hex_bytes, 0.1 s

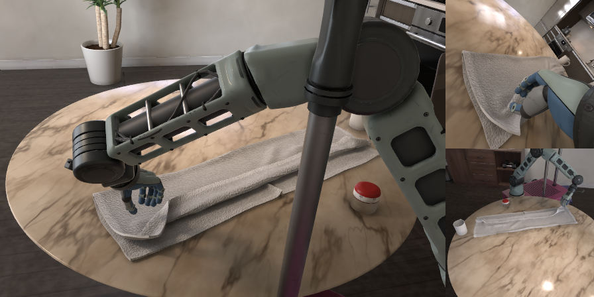R -148 518 645, 1 100 0, 41 -1 91, 21, tips 13 27 103, 18 59 105, 3 62 105, -10 61 102, -23 63 92. Camera 1337, 3 50 87, 100 -5 0

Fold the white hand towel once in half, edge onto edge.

7D58D17D180180073A962800800800800800800800800800800800800800800800
